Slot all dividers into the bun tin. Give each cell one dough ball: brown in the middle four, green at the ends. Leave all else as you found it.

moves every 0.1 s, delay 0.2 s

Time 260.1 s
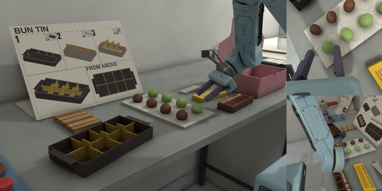C520 R544580475423560477471500596047e568485439

R496509498
R493516497
R492519495
R493517495
R495513496
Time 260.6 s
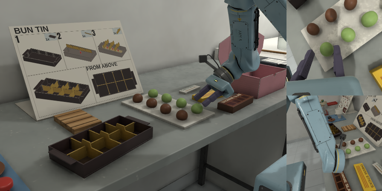C520 R541585474423560477472500596047e565488440

R497508497
R498504498
R499502499
hold
R500500500
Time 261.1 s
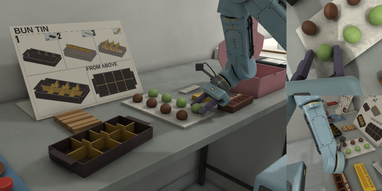C520 R539590472423560477472500596047e560493441

R500500499500500500482
R500500500
hold
hold
hold
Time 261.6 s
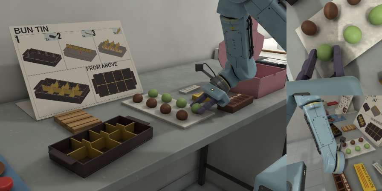C520 R539591472423560477472500596033e560493441

hold
R500497500
R500492499
R498486497
R496481495501498498500
R490479488501494496500
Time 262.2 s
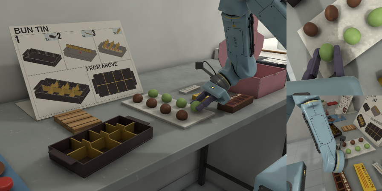C520 R539587472423560477472500596029e562490439

R484481481502491495500e508486467
R477488474503488493500e502492463
R473494469504485491500e499497462
R471497467505484490500e498500463
R471497467506484491500e497501465
